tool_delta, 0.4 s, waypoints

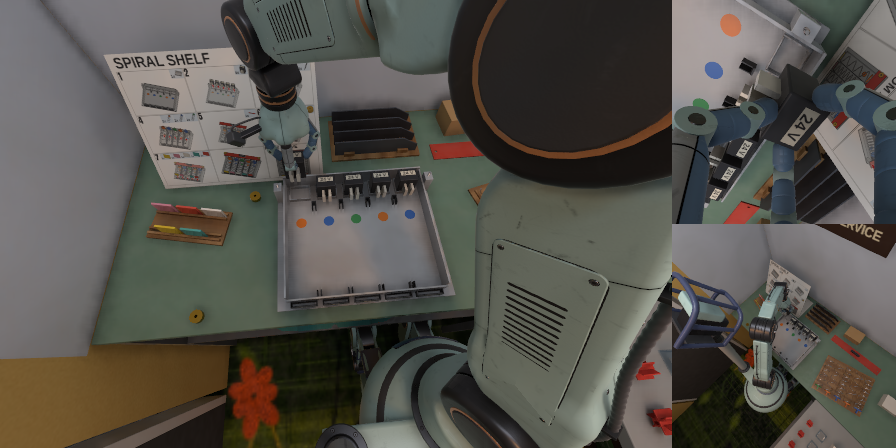R -91 448 358, 0 100 -1, -9 1 100, 35, tips 0 -13 144, 28 15 146, -28 15 146. Base. Camera 602, 0 91 42, 100 0 0

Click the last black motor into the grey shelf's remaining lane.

R501497530500500500485t500521488i464482479m537483478 B499501500
